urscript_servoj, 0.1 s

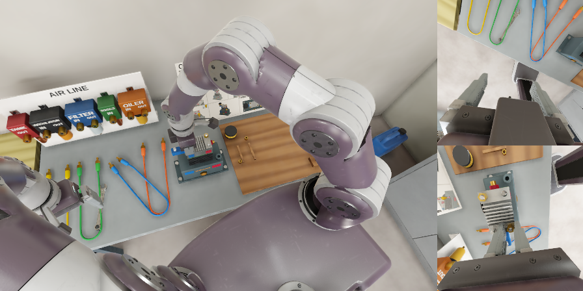R joints -25 36 28 88 0 28 -50, 430 -14 210, 0 -1 -100, -97 25 0, 20. L joints 24 8 29 111 0 32 -24, 352 317 321, 0 0 -100, 0 -100 0, 94. Torso joints 869. Base. Camera 63 97 906, 41 -25 -88, -52 -85 0
servoj([-0.4436, 0.6321, 0.4945, 1.5304, -0.0065, 0.4894, -0.8727]) # right
rq_move(200) # right
servoj([0.4125, 0.1332, 0.5091, 1.9397, 0.0010, 0.5602, -0.4135]) # left
rq_move(0) # left
set_torso([0.869])
set_base([0.000, 0.000, 0.0000])

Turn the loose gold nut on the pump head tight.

servoj([-0.4445, 0.6310, 0.4954, 1.5305, -0.0137, 0.4887, -1.3452]) # right
set_base([0.000, 0.000, -0.0001])
